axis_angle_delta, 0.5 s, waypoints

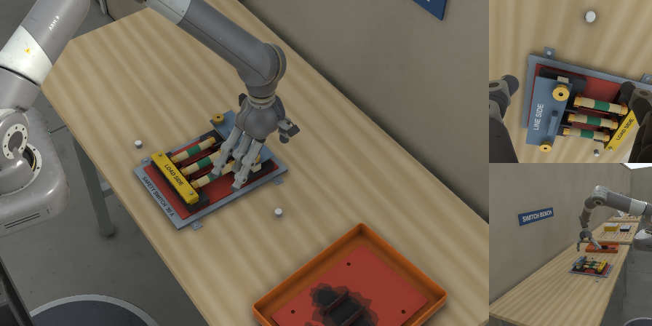R 610 -34 991, -2 0 -100, -93 -37 2, 135, tips 0 -81 176, 30 120 161, 0 78 178, -30 125 157. Base. Camera 136 -1093 2293, 25 61 -75, 91 -42 -4

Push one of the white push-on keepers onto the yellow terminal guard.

position: -0.1 -8.0 -7.4; rotation: -0.07 0.08 0.99 15.3; gripper: 10.2; thumb: 0.0 1.3 0.0; index: 0.0 0.5 -0.5; middle: 0.0 -2.2 0.0; ring: 0.0 0.0 0.0
base: 0.0 0.0 0.0
